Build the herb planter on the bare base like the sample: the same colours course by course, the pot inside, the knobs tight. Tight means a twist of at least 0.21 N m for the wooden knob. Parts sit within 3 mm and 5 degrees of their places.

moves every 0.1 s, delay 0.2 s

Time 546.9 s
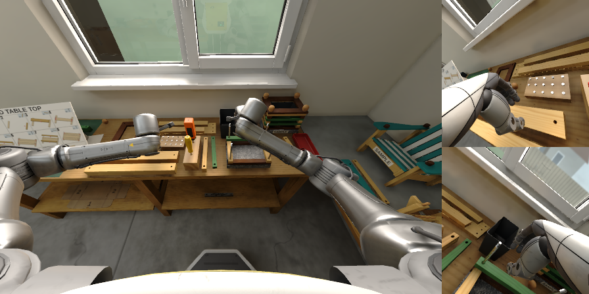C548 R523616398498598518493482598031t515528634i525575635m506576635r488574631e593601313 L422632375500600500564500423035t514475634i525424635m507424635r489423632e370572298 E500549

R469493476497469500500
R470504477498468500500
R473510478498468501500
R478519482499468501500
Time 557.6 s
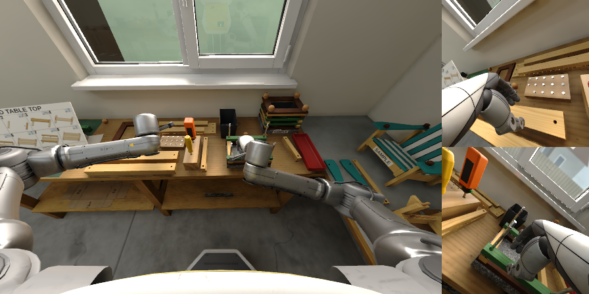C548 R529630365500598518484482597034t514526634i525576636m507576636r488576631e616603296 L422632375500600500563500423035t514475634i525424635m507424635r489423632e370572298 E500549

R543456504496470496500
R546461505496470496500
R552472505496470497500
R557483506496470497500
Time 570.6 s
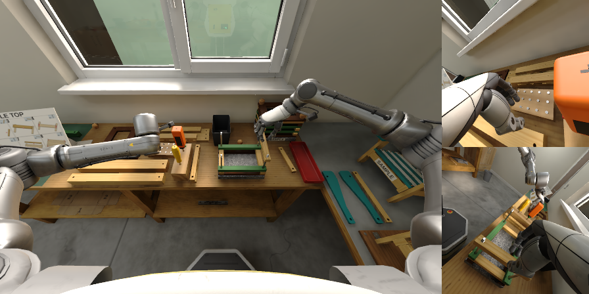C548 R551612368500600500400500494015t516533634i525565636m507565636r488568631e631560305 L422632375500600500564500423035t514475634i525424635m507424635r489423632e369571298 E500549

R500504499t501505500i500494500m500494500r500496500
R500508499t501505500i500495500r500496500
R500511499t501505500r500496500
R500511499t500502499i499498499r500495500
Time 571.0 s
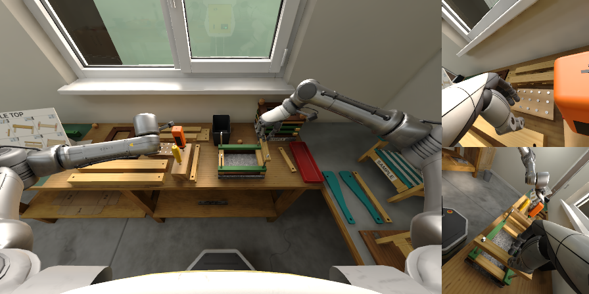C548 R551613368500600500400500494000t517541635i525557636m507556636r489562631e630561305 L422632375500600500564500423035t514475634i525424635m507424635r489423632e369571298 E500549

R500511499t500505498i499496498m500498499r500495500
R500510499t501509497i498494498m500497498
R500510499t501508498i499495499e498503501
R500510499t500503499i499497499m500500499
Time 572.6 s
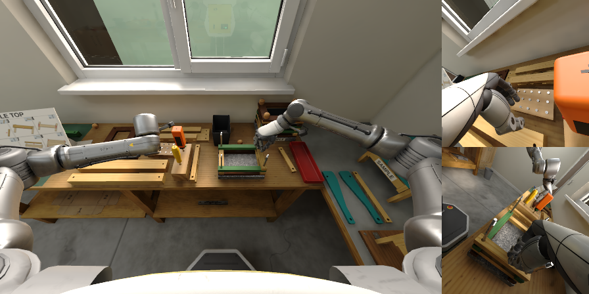C548 R551631368500600500400500494000t517542634i525552635m507553634r489555631e629570304 L422632375500600500564500423035t514475634i525424635m507424635r489423632e369572298 E500549

R500488499
R500483499
R500486499
Rt501504499
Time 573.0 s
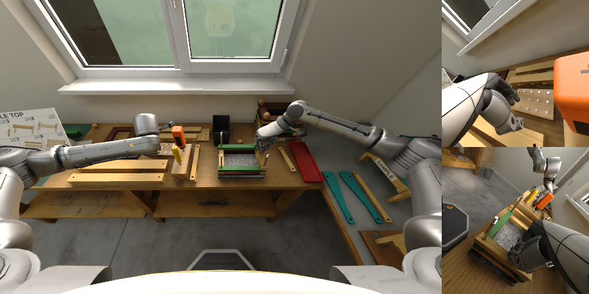C548 R551630368500600500400500494000t517542634i524552635m507553634r489555631e629569304 L422632375500600500564500423035t514475634i525424635m507424635r489423632e369572298 E500549

Ri501502500
Ri501502500
R501499498
R507494495500499500500t501503499
R516490490500498500500i501505501m500501500
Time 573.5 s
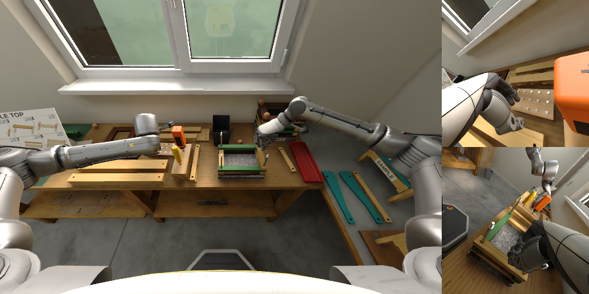C548 R551628368500600500400500494000t517542634i525552635m507553634r489555631e629568304 L422632375500600500564500423035t514475634i525424635m507424635r489423632e369572298 E500549

R530492483500496501500t500498499i502509502m500506501r500505501
R543499478500495500500t498488500i502518502m500516502r500515501e522489476
R551506481500494500500t497482500i501523501m500519501r500518500e520492476
R553511488500494500500t497484500m500512499r500512499e514495482
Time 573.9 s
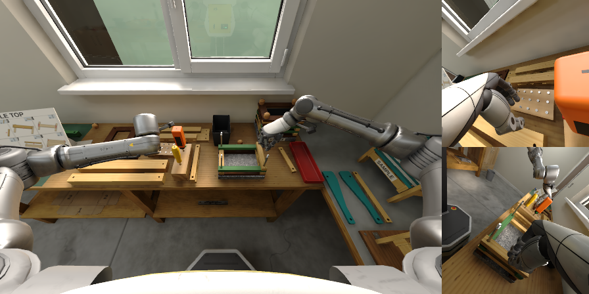C548 R557625365500600500400500491000t517542634i525554636m507555635r488556631e634566300 L422632375500600500563500423035t514475634i525424635m507424635r489423632e370572298 E500549

R550519501499494500500t499492500i499511498m500509499r500509500
R546524512499495500500i499504499r500505500
R538528521500496499500
R530527526500496499500
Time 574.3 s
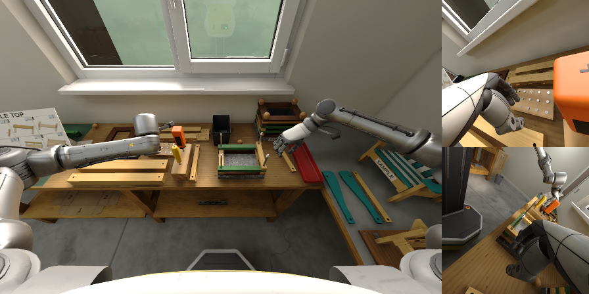C548 R580631361500600500402500482036t514524634i526577636m507575635r488576631e639565292 L422632375500600500564500423035t514475634i525424635m507424635r489423632e369572298 E500549

R521522523t500501500i500499500
R513515516500498499500
R506507508t500501500
hold
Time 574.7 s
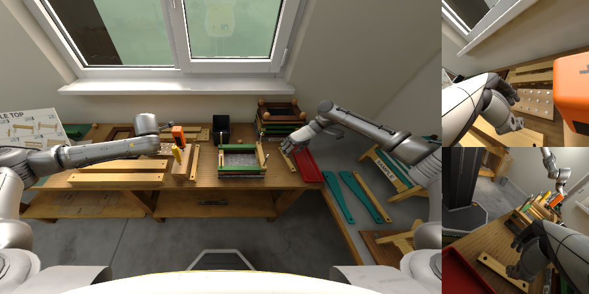C548 R591641369499600499403499477038t514524634i525578636m507577635r488577631e635570297 L422632375500600500564500423035t514475634i525424635m507424635r489423632e369572298 E500549

R499499500
hold
R499501500
R499508500
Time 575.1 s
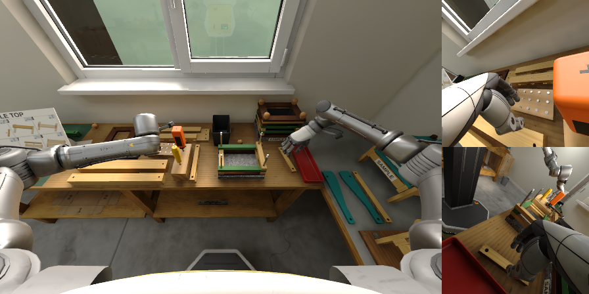C548 R593643372500600500403500477037t514524634i525577636m507577635r488577631e633571299 L422632375500600500564500423035t514475634i525424635m507424635r489423632e369572298 E500549

R498518500
R498528500
R498533500t500501500i500498500m500499500r500498500
R499529500t501504500i500494500m500495500r500495500e487515507
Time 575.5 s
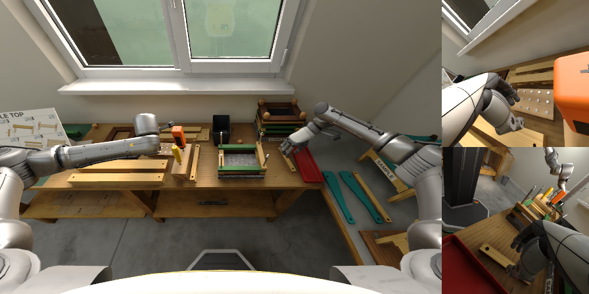C548 R593648372500600500403500477037t514524634i525577636m507577635r488577631e630575300 L422632375500600500564500423035t514475634i525424635m507424635r489423632e369572298 E500549

R499520500t501508500i500491500m500492500r500492500e490509506
R499509499t502510500i500494499m500490500r500495500e494505504
Rt500503500i500494499m500495500r500495500e497502502
Rt500499500i499499500m500501500r500495500
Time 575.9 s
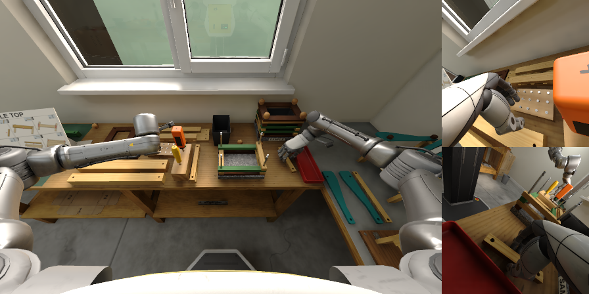C548 R592658373500600499403500477027t515528634i525571636m507572635r488572631e627579301 L422632375500600500563500423035t514475634i525424635m507424635r489423632e369572298 E500549

Rt501511497i499493499m499498499r500494500
R500497499t502524492i498487496m499495497
R500487499t503532488i498483494m499491497r500495498
R497474499t503530488r500494498
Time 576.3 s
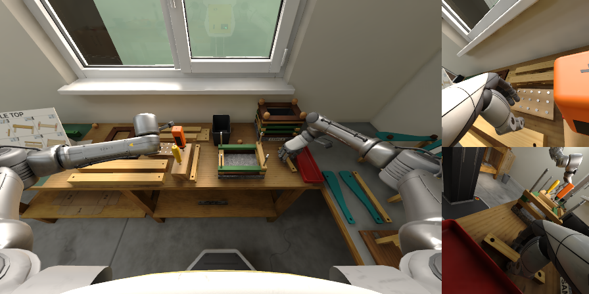C548 R592659373500600500403500477021t515531634i525568635m506568635r488566632e627579301 L422632375500600500564500423035t514475634i525424635m507424635r489423632e369571298 E500549

R488461498t503530488i498481493m500491497
R478454497500501500500t503530488
R471451496500502500500t503530488e507478501
R469451496500502501500t503530488i497482493e505478503
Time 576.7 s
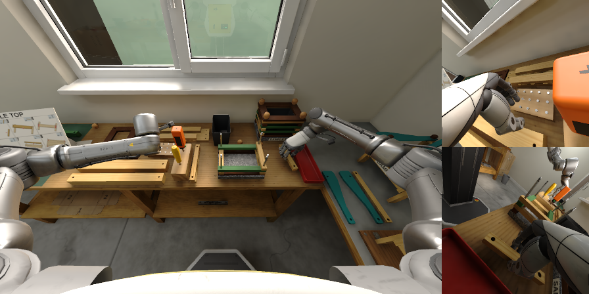C548 R589647372500600500403500477018t516533634i525567635m506567635r488566632e631573300 L422632375500600500563500423035t514475634i525424635m507424635r489423632e369571298 E500549

R469451496500502501500t502529489i497483494m500492497
R468452496500502501500t502528489i497484494m500493497
R468453496500502500500t502527490
R466454496500502500500t502527490
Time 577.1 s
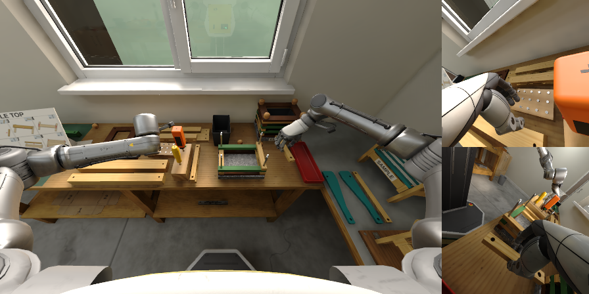C548 R578630371500600500402500479019t516533634i525567635m506567635r488566632e634566300 L422632375500600500564500423035t514475634i525424635m507424635r489423632e369572298 E500549

R463456496500502501500t502526490
R459460495499502501500t502526490e490485515
R454469494499502501500t502526490e486489518
R449477494500503500500t502527490e483495519
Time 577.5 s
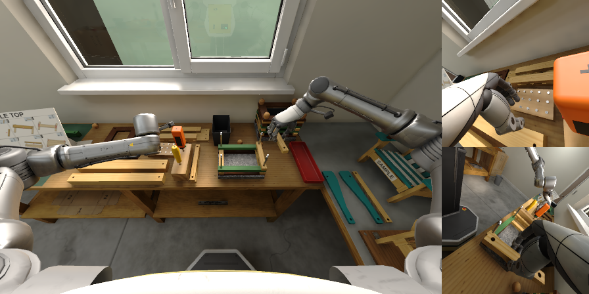C548 R564612370501600501402501482019t516533634i525567635m506567635r488566632e633559303 L422632375500600500564500423035t514475634i525424635m507424635r489423632e369572298 E500549

R446488494500503500500t502527490e479501521
R445497493500503501500t502527489e476505522
R444503493500503501500t502527490
R444506493501503501500t502527490
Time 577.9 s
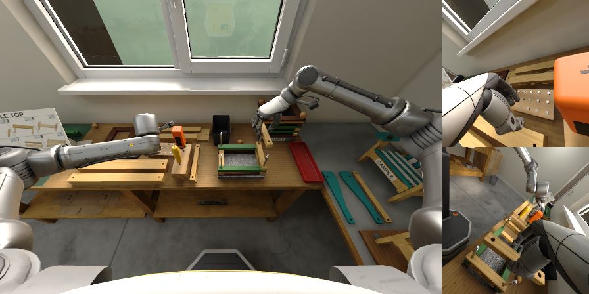C548 R542602368501600500401501486019t516533634i525567635m506567635r488566632e624556312 L422632375500600500564500423035t514475634i525424635m507424635r489423632e369572298 E500549

R444508493501503501500t502528489
R445510493500503501500t502528489
R447511494500503501500t501528489
R451510494501503500500t501528489i498483494
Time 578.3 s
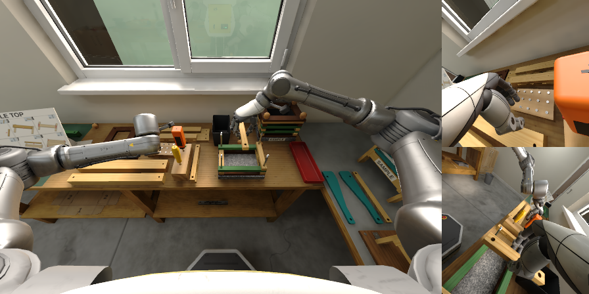C548 R522605366501600500400501490019t516533634i525567635m506567635r488566632e616559319 L422632375500600500564500423035t514475634i525424635m507424635r489423632e370572298 E500549

R462508495501503500500t501528489e474506513
R474506496t501528489r501494498
R488503498t501528489
Rt501528489
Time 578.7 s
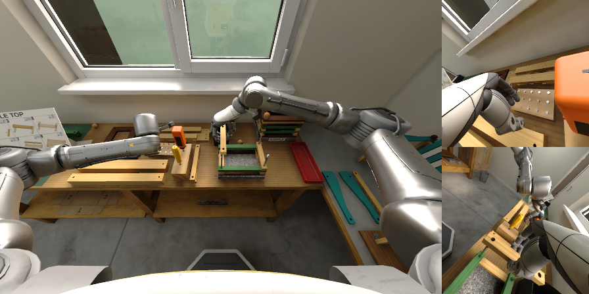C548 R501609363501600499400501495019t516533634i525567635m506567635r488566632e602563326 L422632375500600500564500423035t514475634i525424635m507424635r489423632e370572298 E500549

Rt501528489
Rt501528489
Rt501528489
Rt501528489
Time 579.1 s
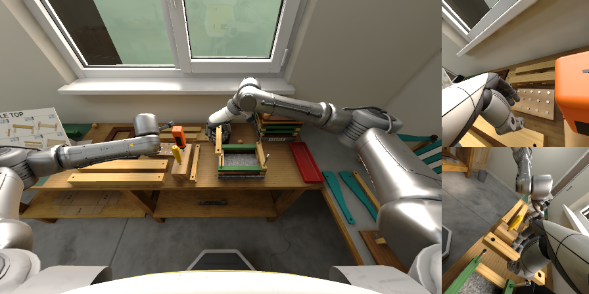C548 R499610363501600500400501495019t516533634i525567635m507567635r489566632e601564327 L422632375500600500563500423035t514475634i525424635m507424635r489423632e370572298 E500549

R504501499t501528489i498484494
R509504500t501528489
R511506500500499501500t501528489
R508508500t501528489
R504508499t501528489
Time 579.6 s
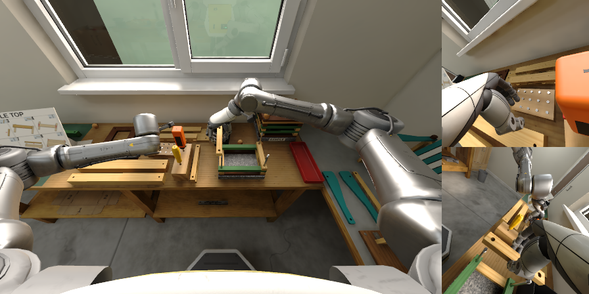C548 R500610363500600500400500495019t516533634i525567635m507567635r489566632e602564326 L422632375500600500564500423035t514475634i525424635m507424635r489423632e370572298 E500549

R501508499t501528489
R500505499t501528489
Rt501528489
R501500499t501528489
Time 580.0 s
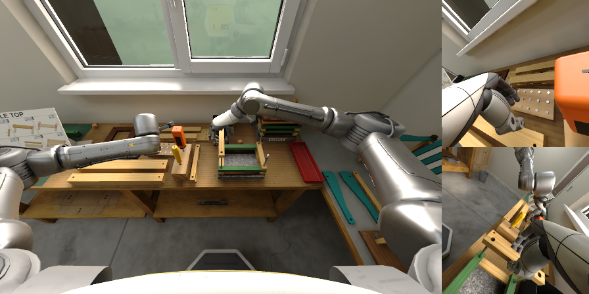C548 R502614364500600500400500494019t516533634i525567635m507567635r489566632e603566325 L422632375500600500564500423035t514475634i525424635m507424635r489423632e370572298 E500549

Rt501528489r500494497
Rt500528489
Rt500528489
Rt500528489r500495498
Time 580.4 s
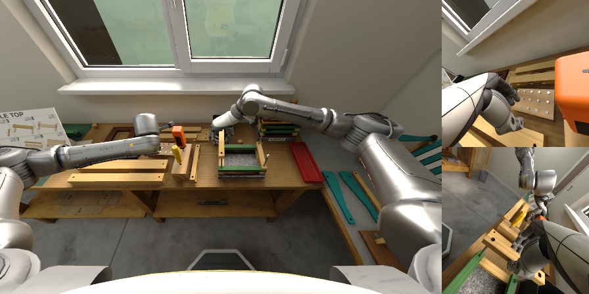C548 R502615364500600500400500494019t516533634i525567635m506567635r489566631e603567325 L422632375500600500564500423035t514475634i525424635m507424635r489423632e370572298 E500549

R501499498t500528489
Rt500528489
Rt500528489
Rt500528489
Rt500528489
R501499499500500499500t500528489
R499501498500500496500t500528489
R497503498501499493500t500528489
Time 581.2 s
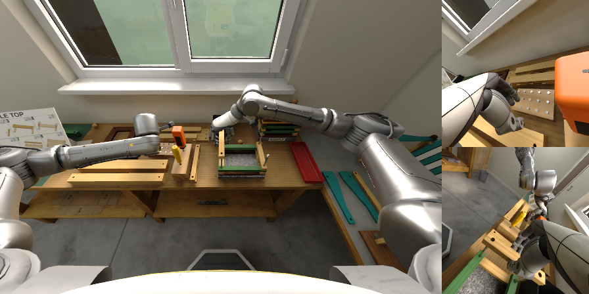C548 R502615364500600500400500494019t516533634i525567635m506567635r489566631e603567325 L422632375500600500564500423035t514475634i525424635m507424635r489423632e370572298 E500549

R497505499501499494500t500528489
R499506499t500528489
R500505501t500529489r500496498
R501506503t500530489i498483494
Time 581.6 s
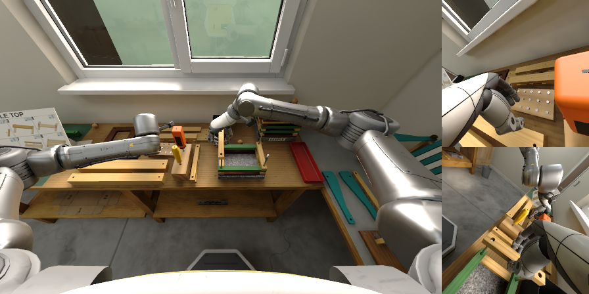C548 R501616364507600500400507493019t516532634i525567635m506567635r489565631e600565327 L422632375500600500564500423035t514475634i525424635m507424635r489423632e370572298 E500549

R501519501500500503500t500530489
R502535499500500505500t500530489
R503546498500500506500t500530489r500497499
R503543498t500529489i499484494
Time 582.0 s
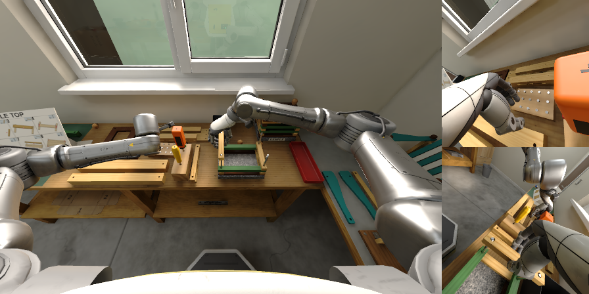C548 R502622364505600500400505493019t516532634i525567635m507567634r489565630e600571326 L422632375500600500564500423035t514475634i525424635m507424635r489423632e370572298 E500549

R502529498501500502500t500528489
R501514498t499522493i499488496m500495498r500497499
Rt500508498i498496499m500498499r500499500
R501501499t500499500i499500500m500501500r500501500
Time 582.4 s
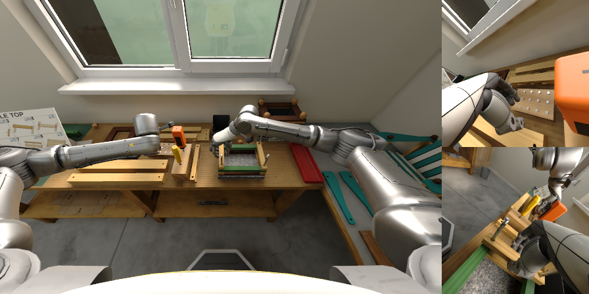C548 R502637364501600500400501493019t516532634i526567635m507567635r489566631e600579322 L422632375500600500564500423035t514475634i525424635m507424635r489423632e370572298 E500549

Ri499501500
Rm500501500
R501499499t500500499i500501500m500501500r500501500
Rt500498500i500503500m500503500r500503500
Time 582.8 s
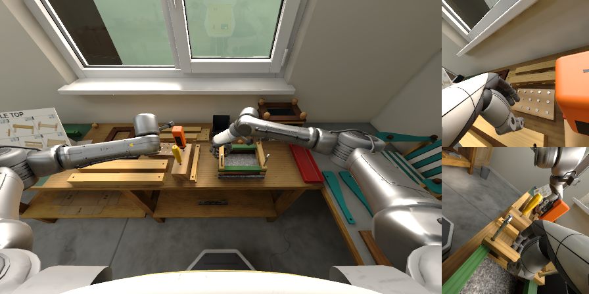C548 R502638364500600500400500493022t515530634i525569636m507568635r489567631e601580322 L422632375500600500564500423035t514475634i525424635m507424635r489423632e370572298 E500549

Rt499494500i500507500m500506500r500508500
Rt499494500m500506500r500508500
Rt499496500m500505500
hold
Rr500501500
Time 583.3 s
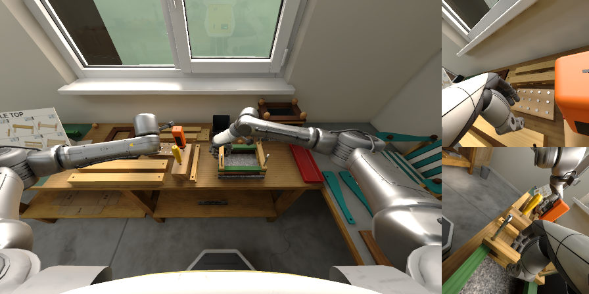C548 R502638364500600500400500493035t514525634i525576636m507575635r489575631e601579322 L422632375500600500564500423035t514475634i525424635m507424635r489423632e370572298 E500549

hold
hold
R501487499 L497493495500507500500
R505475498e506483504 L493488491500516500500
R519466494e518478499 L487481486500524500500
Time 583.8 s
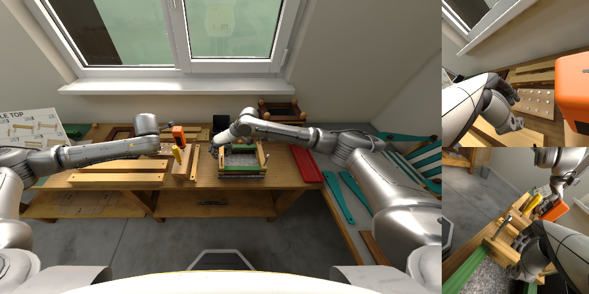C548 R502637363500600500400500493037t514524634i525577636m507577635r489577631e601579322 L422631374500600499561499421035t514475634i525424635m507424635r489423632e369571297 E500549

R534466490 L484478483500530500500
R544466489 L483475482500533499500
R548468488 L484475482500533499500
R549470488 L483475483500533499500
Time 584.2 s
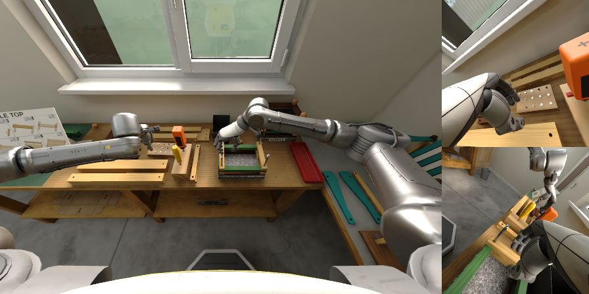C548 R511625362500600501400500493037t514524634i525577636m507577635r489577631e609572320 L417625370499600499532500405035t514475634i525424635m507424635r489423632e361562288 E500549

R549471488 L482475483500533499500
R550472488 L482475483500534499500
R551475488 L483475483500533499500
R553479488 L483476484500532499500
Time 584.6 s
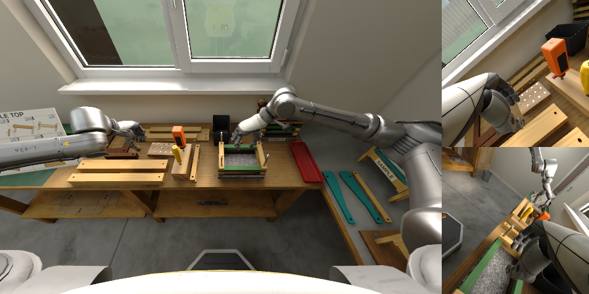C548 R533611357500600501400500493037t514524634i525577636m507577635r489577631e628561308 L408614362500600499479499402035t514475634i525424635m507424635r489423632e351541269 E500549

R554482487e529476468 L484478485500530500500
R556487487 L487481488500524499500
R556491487 L492486491500516499500
R556498486 L496492495500508500500
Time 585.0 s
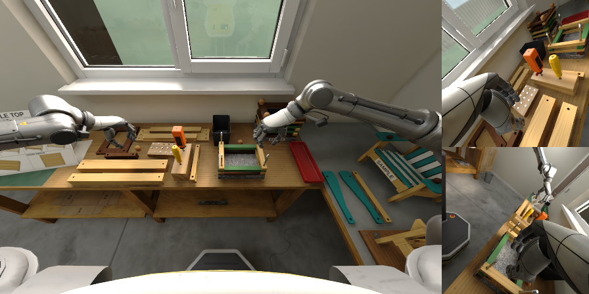C548 R551604353500600501400500493037t514524634i525577636m507577635r489577631e638553298 L402606357499600500444500417035t514475634i525424635m507424635r489423632e350530262 E500549

R556503486 L499497498499503500500
R556508486
R555513487499500500500
R553518487e510492474 L501499499500500500500
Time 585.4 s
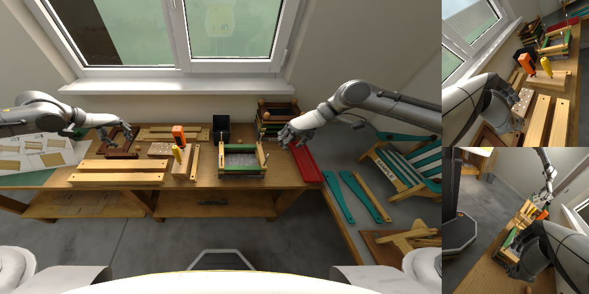C548 R573604348500600501400500493037t514524634i525577636m507577635r489577631e647546283 L401604356500600500436500423035t514475634i525424635m507424635r489423632e350527260 E500549

R552522488e507492480
R550525488e506498483
R548528488e505503486
R546530488e504505489
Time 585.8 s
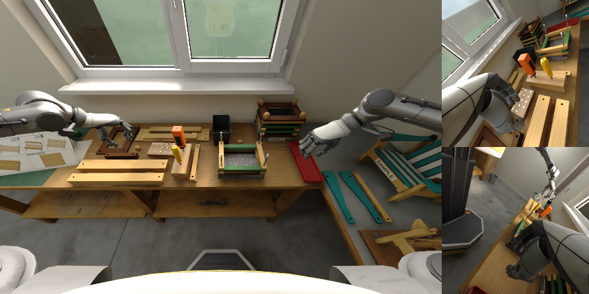C548 R597613342499600500400499493037t514524634i525577636m507577635r489577631e653542269 L401604356500600499436500423035t514475634i525424635m507424635r489423632e350527261 E500549

R546531488e503507492
R544530489e502508494
R541527490e502509497
R531520492e501508498
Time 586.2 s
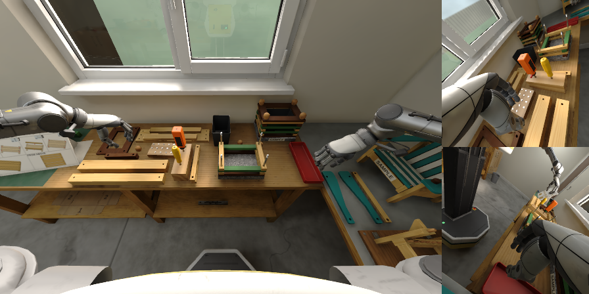C548 R616626338499600500400499493037t514524634i525577636m507577635r489577631e654544264 L401604356500600499436500423035t514475634i525424635m507424635r489423632e350527261 E500549

R521514494e500506500 L499500499
R510507496
hold
hold
